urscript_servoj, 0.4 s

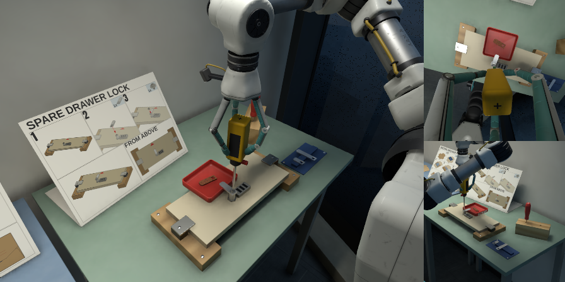R joints 134 29 -105 109 -59 86 -3, 408 -19 224, 0 -3 -100, -21 -98 3, 40, tips 0 -26 198, 25 15 199, -21 14 198. Torso joints 246. Base. Camera 83 406 625, 56 -59 -58, -71 -71 3
servoj([2.3426, 0.5031, -1.8244, 1.9059, -1.0330, 1.5033, -0.0567])
rq_move(196)
set_thumb([0.000, -0.026, 0.198])
set_index([0.025, 0.015, 0.199])
set_middle([-0.021, 0.014, 0.198])
set_torso([0.246])
set_base([0.000, 0.000, 0.0000])

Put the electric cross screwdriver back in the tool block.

servoj([2.3311, 0.5034, -1.8302, 1.9161, -1.0461, 1.4910, -0.0496])
rq_move(192)
set_thumb([0.001, 0.015, 0.182])
set_index([-0.031, -0.023, 0.162])
set_middle([0.024, -0.014, 0.174])
set_base([0.000, 0.000, -0.0001])
